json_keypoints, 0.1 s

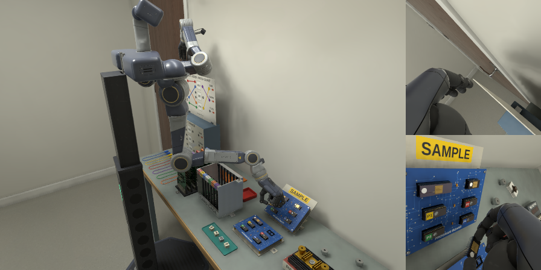R 398 -449 97, -19 -8 -98, 63 -78 -6, 15, tips 17 26 107, 17 67 108, 6 45 64, -10 42 57, -22 42 51. L 392 382 645, 0 0 -100, -25 -97 0, 96, tips 15 12 123, 21 -106 124, 4 -106 125, -13 -107 122, -28 -104 102. Base. Camera -238 -1166 846, 38 84 -39, 90 -43 -5
{"right": {"points": [420.8, -439.9, 214.9, 387.1, -435.6, 98.4, 409.0, -462.8, 96.4], "thumb": [17.1, 25.9, 106.8], "index": [17.2, 66.6, 108.1], "middle": [6.5, 45.1, 63.7], "ring": [-10.1, 42.5, 56.7], "little": [-21.7, 41.9, 51.5]}, "left": {"points": [392.0, 381.6, 765.2, 377.4, 325.6, 645.2, 406.3, 437.9, 645.3], "thumb": [15.1, 12.0, 123.1], "index": [21.1, -105.7, 124.2], "middle": [4.0, -106.2, 125.3], "ring": [-12.5, -106.9, 121.6], "little": [-28.1, -104.4, 102.2]}, "base": [0.0, 0.0, 0.000]}

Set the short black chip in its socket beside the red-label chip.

{"right": {"points": [407.4, -462.4, 203.4, 378.7, -461.5, 86.5, 388.9, -479.3, 85.6], "thumb": [17.5, 28.9, 105.3], "index": [18.0, 60.6, 106.0], "middle": [6.5, 44.6, 63.4], "ring": [-10.4, 41.9, 56.4], "little": [-21.2, 41.5, 51.4]}, "left": {"points": [391.9, 381.9, 765.1, 377.3, 325.9, 645.1, 406.3, 438.3, 645.2]}, "base": [-0.2, 0.2, 0.000]}
